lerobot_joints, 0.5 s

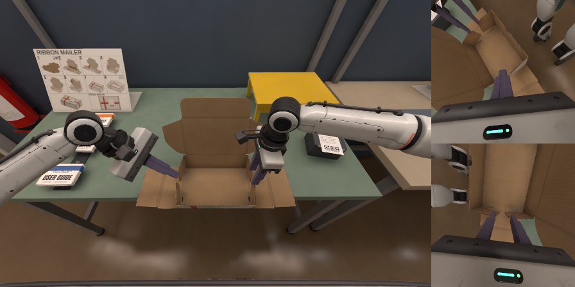R joints 77 39 -91 106 79 -80 158, 425 -129 87, 0 7 -100, 100 0 0, 42. L joints 37 52 -44 116 80 -75 109, 409 131 120, 7 -53 -85, -86 40 -33, 0. Torso joints 393. Base. Head 0 50. Camera 146 0 578, 65 0 -76, 0 -100 0
{"right_j1.pos": 76.9, "right_j2.pos": 38.5, "right_j3.pos": -91.0, "right_j4.pos": 106.4, "right_j5.pos": 79.0, "right_j6.pos": -80.2, "right_j7.pos": 158.4, "right_grip.pos": 33, "left_j1.pos": 36.8, "left_j2.pos": 51.8, "left_j3.pos": -43.9, "left_j4.pos": 116.3, "left_j5.pos": 80.5, "left_j6.pos": -75.5, "left_j7.pos": 108.5, "left_grip.pos": 0, "t1.pos": 393.0, "forward.pos": 0.0, "left.pos": 0.0, "turn_left.pos": 0.0, "pan.pos": -0.1, "tilt.pos": 49.9}

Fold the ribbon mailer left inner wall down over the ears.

{"right_j1.pos": 76.1, "right_j2.pos": 37.9, "right_j3.pos": -91.5, "right_j4.pos": 105.4, "right_j5.pos": 78.5, "right_j6.pos": -79.6, "right_j7.pos": 158.2, "right_grip.pos": 34, "left_j1.pos": 5.7, "left_j2.pos": 77.1, "left_j3.pos": -29.6, "left_j4.pos": 111.3, "left_j5.pos": 110.1, "left_j6.pos": -49.2, "left_j7.pos": 37.0, "left_grip.pos": 0, "t1.pos": 392.5, "forward.pos": 0.0, "left.pos": 0.0, "turn_left.pos": 0.0, "pan.pos": -0.1, "tilt.pos": 49.8}
